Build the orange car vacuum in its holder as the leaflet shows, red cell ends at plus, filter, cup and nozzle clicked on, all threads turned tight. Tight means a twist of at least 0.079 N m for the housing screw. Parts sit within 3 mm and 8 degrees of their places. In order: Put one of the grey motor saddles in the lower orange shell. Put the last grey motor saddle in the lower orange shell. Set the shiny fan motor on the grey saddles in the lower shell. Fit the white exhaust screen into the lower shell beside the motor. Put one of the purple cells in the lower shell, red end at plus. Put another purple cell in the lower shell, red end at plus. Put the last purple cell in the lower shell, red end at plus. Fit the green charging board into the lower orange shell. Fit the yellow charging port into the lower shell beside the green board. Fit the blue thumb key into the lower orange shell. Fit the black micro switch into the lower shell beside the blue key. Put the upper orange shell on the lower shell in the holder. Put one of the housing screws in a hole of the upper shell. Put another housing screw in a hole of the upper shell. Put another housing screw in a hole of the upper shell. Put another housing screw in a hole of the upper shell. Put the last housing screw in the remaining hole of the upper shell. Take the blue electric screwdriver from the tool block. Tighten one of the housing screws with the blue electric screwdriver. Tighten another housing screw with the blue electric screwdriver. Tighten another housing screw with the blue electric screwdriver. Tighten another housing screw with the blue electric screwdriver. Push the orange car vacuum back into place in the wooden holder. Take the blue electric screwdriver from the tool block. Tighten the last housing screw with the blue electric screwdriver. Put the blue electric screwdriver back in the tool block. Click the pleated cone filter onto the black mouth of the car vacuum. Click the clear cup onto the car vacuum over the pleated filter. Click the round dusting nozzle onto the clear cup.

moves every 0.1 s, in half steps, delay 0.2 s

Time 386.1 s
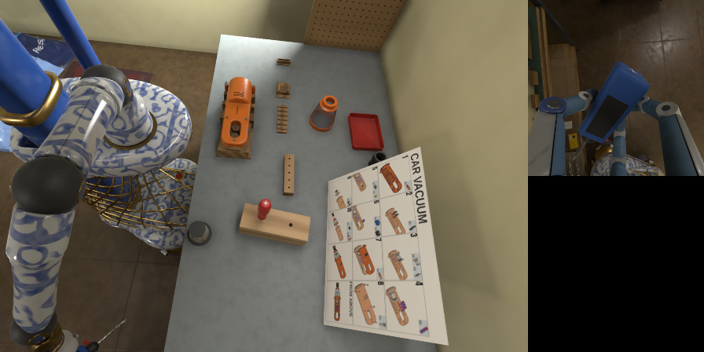C564 R394720215488588455420518557036t500464646i514516642m486516643e423606297

R559282467443494514500e471396580
R564262483441492515500e500400591
R565272503447490512500e523414594
R560292517455492509500e527426596
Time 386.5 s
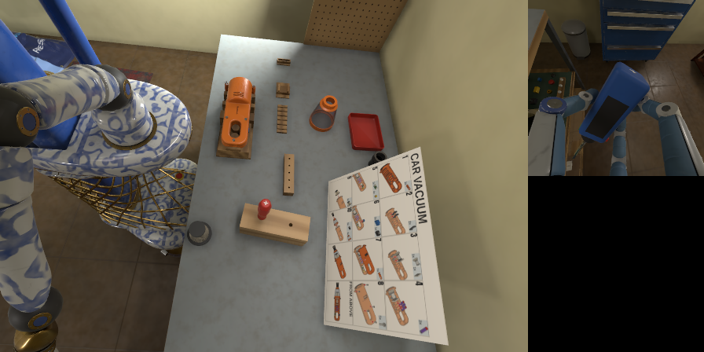C564 R406677204482562423416531544036t500464646i514516642m486516643e415582312

R552316528464494506500e520440592
R544340535470496503500e510452585
R536368536476496503500
R528398531484496502500
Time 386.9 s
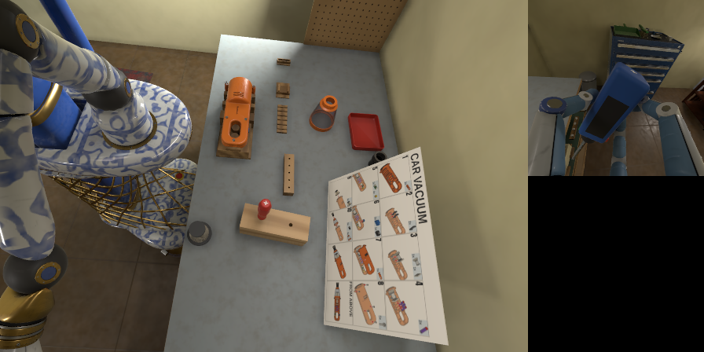C564 R419630207484530406411537527036t500464646i514516642m486516643e420565333

R519426526488498501500
R512452517492500501500
R505476508
hold
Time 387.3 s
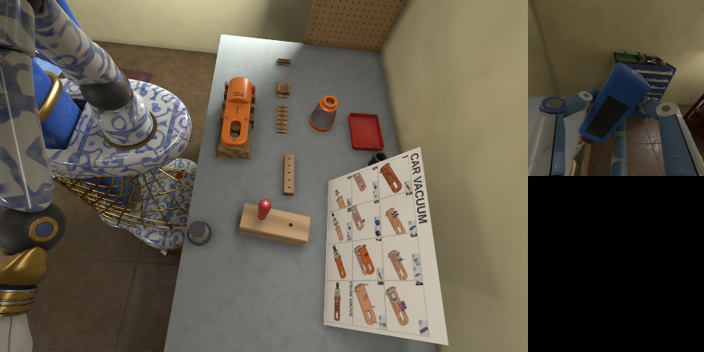C564 R426606214487517402410538519036t500464646i513516642m486516643e420558347

hold
hold
R502498504
R509498507
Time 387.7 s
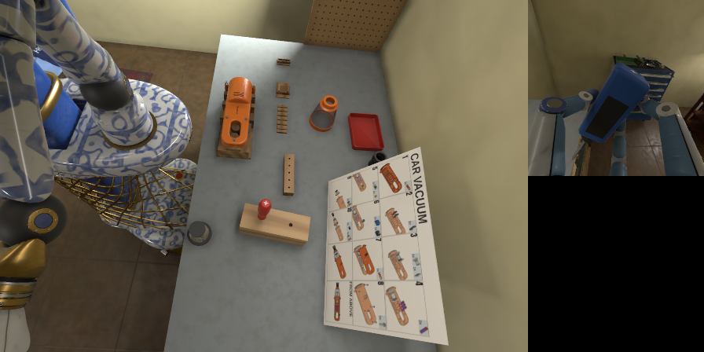C564 R426603215486515402410538519036t500464646i513516642m486516643e420558349

R518498514500500502500
R525498523
R538498534498498502500
R553496544498498504500
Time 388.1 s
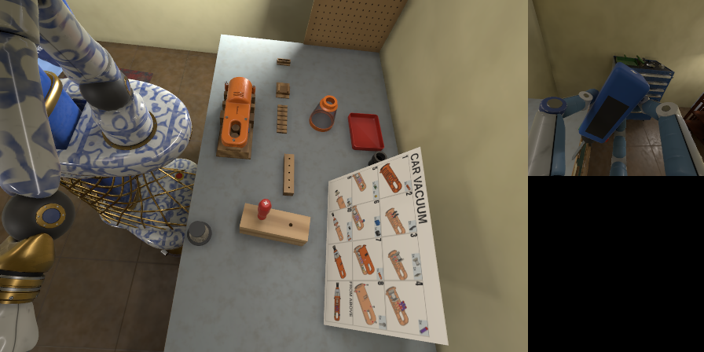C564 R429603217486515402409537519036t500464646i513516642m486516643e420558350

R573494560499496506500i488483491m514484490
R587494573499496508500
R593494578499496512500
R595496578498494514500
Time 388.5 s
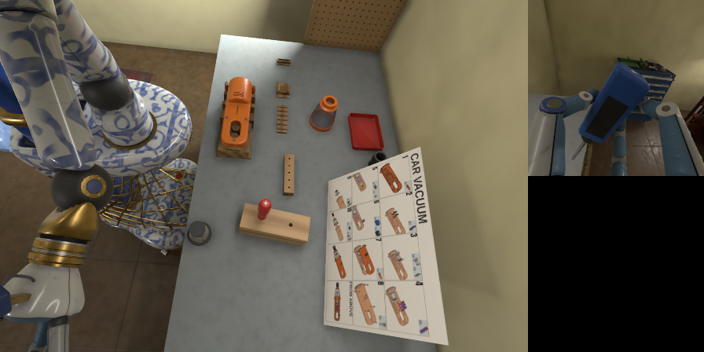C564 R442602229488513402407534516036t500464646i513516642m486516643e421556356

R596496580498494516500
R593494578498494518500
R593494576496494519500
R593494578494494519500
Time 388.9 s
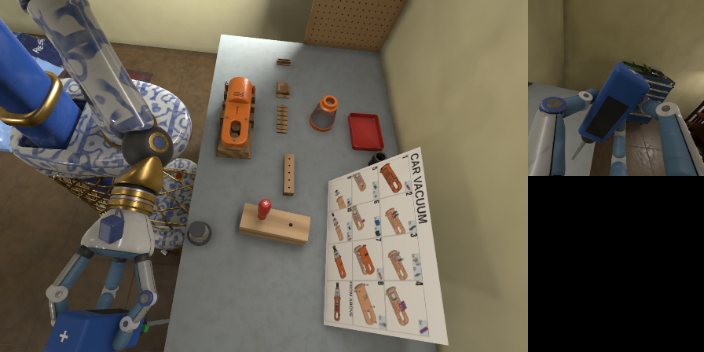C564 R462601246491510401403524511036t500464646i513516642m486516643e423555363

R593494578496494519500
R595494578496494517500
R597496578496496515500
R597498578496496515500
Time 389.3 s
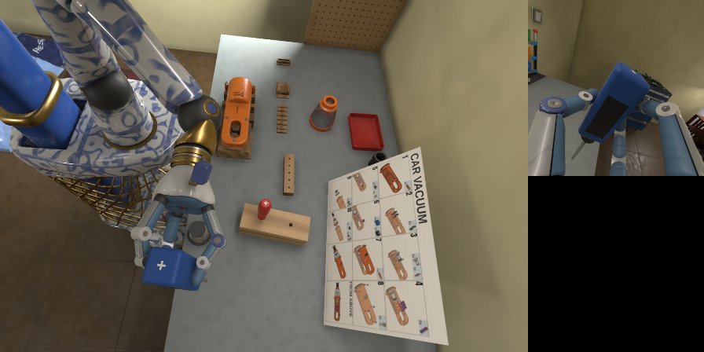C564 R483600264495505400401510506036t500464646i513516642m486516643e426555365

R599504575497496512500i489482491e551516472
R601512573497498508500
R602522565498498504500
R606528565498498502500
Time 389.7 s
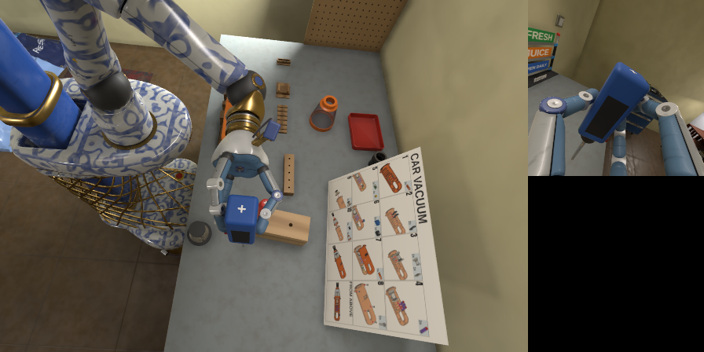C564 R504600281497502400400501503035t500464647i513516642m486516643e435557362

R603538561
R599550553
R588566546
R573584540
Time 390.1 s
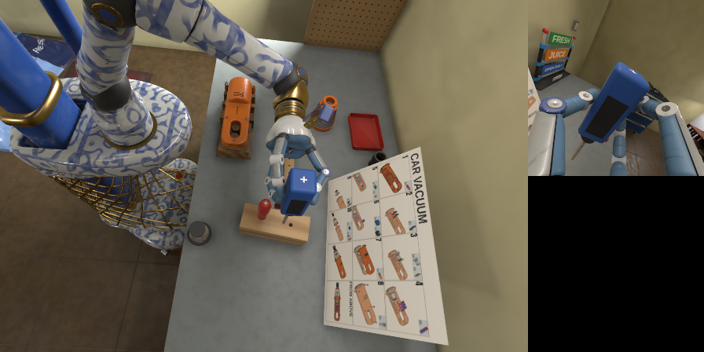C564 R526608295497502400400499503035t500464647i513516642m487516643e453565356

R552600528
R530606519
R513584509e541548489
R504554504e523532489
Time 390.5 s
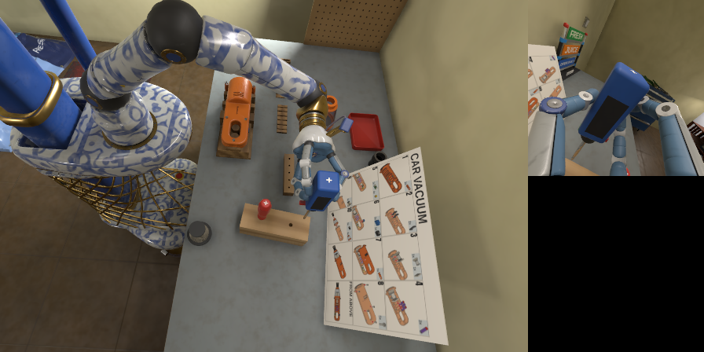C564 R540627303497501400400499503035t500464647i513516642m487516643e472580355

R500526500
R500510502
hold
hold
